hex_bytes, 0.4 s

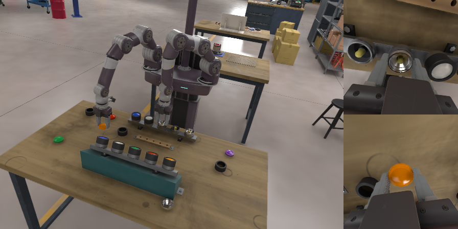R -320 843 1176, 0 100 -1, -94 0 33, 50. L 24 825 1231, -1 100 -1, -94 -1 34, 50. Base. Camera 1752, 5 53 85, 100 -10 0

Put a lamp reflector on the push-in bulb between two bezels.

6F14567A88008008009237FA7FC85F80D7FC8015B1800800800
